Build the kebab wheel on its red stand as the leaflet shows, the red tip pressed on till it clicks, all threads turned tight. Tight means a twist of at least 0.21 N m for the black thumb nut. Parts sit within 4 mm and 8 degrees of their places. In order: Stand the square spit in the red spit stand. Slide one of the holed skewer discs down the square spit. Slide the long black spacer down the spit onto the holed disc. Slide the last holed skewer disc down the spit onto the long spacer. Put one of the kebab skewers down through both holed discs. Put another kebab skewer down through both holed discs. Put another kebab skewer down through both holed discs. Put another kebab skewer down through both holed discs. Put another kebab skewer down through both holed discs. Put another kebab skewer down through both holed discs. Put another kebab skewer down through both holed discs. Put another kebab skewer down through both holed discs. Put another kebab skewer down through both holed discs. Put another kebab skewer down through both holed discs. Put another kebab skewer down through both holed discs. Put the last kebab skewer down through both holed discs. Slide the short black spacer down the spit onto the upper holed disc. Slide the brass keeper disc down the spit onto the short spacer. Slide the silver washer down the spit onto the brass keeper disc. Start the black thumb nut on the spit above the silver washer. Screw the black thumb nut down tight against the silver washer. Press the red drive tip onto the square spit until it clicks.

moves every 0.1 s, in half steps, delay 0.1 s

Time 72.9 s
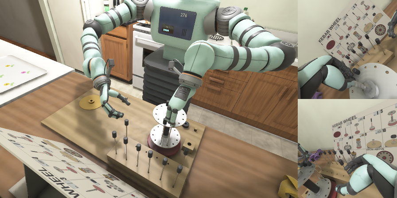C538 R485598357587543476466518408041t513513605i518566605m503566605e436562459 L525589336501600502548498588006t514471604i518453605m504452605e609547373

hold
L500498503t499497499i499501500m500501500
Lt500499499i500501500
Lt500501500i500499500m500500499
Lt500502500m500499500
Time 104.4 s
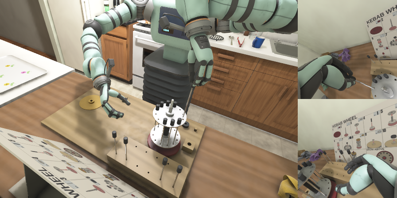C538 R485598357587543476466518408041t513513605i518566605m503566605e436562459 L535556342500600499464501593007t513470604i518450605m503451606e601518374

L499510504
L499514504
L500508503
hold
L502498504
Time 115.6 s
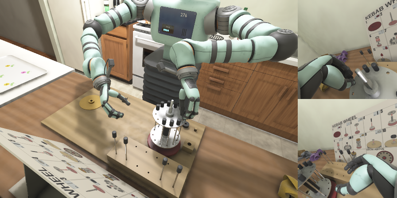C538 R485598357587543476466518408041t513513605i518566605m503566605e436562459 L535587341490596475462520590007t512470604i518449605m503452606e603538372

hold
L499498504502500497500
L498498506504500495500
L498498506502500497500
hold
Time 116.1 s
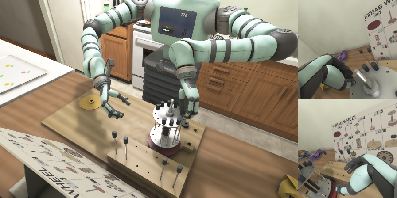C538 R485598357587543476466518408041t513513605i518566605m503566605e436562459 L534587342493597476462519591007t512470604i518449605m503452606e603537372

hold
hold
L500494503502502497500
L502492504506502495500
L502494504505500496500
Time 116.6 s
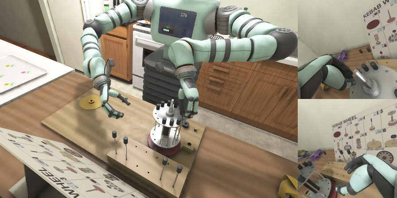C538 R485598357587543476466518408041t513513605i518566605m503566605e436562459 L534587342494597478463518591007t512470604i518449605m503452606e602537372

hold
hold
L501498506
L501498506497500500500
hold
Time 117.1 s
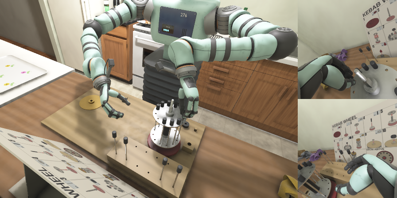C538 R485598357587543476466518408041t513513605i518566605m503566605e436562459 L535587343495598479463517591007t512470604i518449605m503452606e602537372

hold
R518498526500502503500 L500498503
R534500548500506503500
R539502557e477458510
R541500556503504500500e486520529
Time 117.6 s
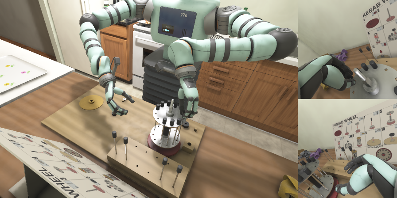C538 R489599362586545474463518409041t513513605i518566605m503566605e433556460 L535587342495598479463518591007t512470604i518449605m503452606e602537372

R539500552503504500500
R534500548499506502500
R532502547499506502500
R527500538 L500496503
R514498521
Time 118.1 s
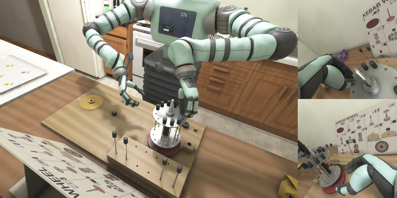C538 R499600375584545470459518411041t513513605i518566605m503566605e431568470 L535587343495598479463518591007t512470604i518449605m503452606e602537372

hold
hold
hold
hold
R502498501
R503498500
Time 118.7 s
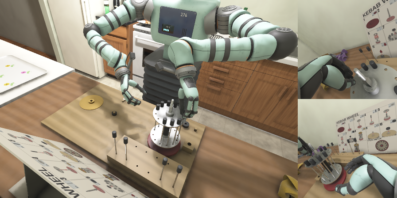C538 R500600376584545471459518411041t513513605i518566605m503566605e431569471 L535587343495598479463518591007t512470604i518449605m503452606e602537372

hold
hold
hold
L500498503499500502500
L502498501498500503500
L502498501
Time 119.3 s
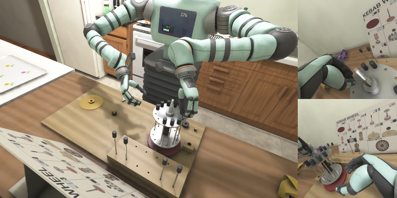C538 R500600376584545471459518411041t513513605i518566605m503566605e431569471 L535587343494597478463518591007t512470604i518449605m503452606e602537372

hold
hold
L500508503
L500518503
L500512503
hold
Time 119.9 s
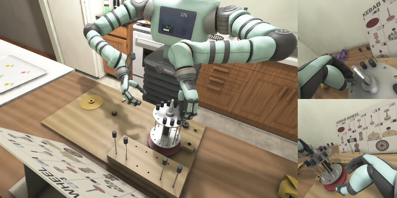C538 R500600376584545471459518411041t513513605i518566605m503566605e431569471 L535590342494597478463519591007t512470604i518449605m503452606e602538372

hold
Lt501498500
L500496503t500499500i500501500m500501500
Lt500501500i500499500m500499500
Lt500501500i500498500m500498500
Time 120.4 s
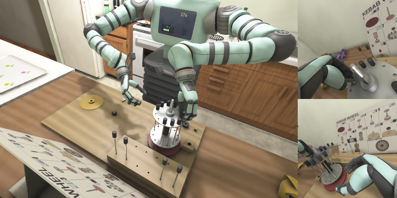C538 R500600376584545471459518411041t513513605i518566605m503566605e431569471 L535590343494597478463518591007t513470605i518449605m503451606e602539372

Lt500502500i500498500m500498500
L500494503t500503500i500497500m500497500
L500484503t500507500i500495500m500493500
L498470499i500497500
L488444489501506498500
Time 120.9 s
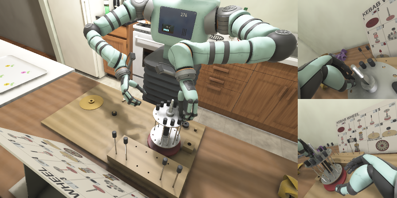C538 R500600376584545471459518411041t513513605i518566605m503566605e431569471 L535589343494597478463518591015t512474604i518445605m503447606e602538372

L475426476504512498500i499500500
L454448458508522496500
L436480442509530494500
L424502438509534494500
L420512447510536493500
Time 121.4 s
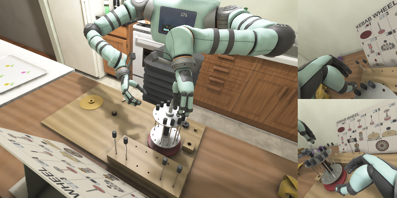C538 R500600376584545471459518411041t513513605i518566605m503566605e431569471 L525577334494599484478514596022t512478604i518444605m503443606e597535372

L414518461509536494500
L409520474508534496500
L404524485509534494500
L406528492508534493500
L430536497505526496500
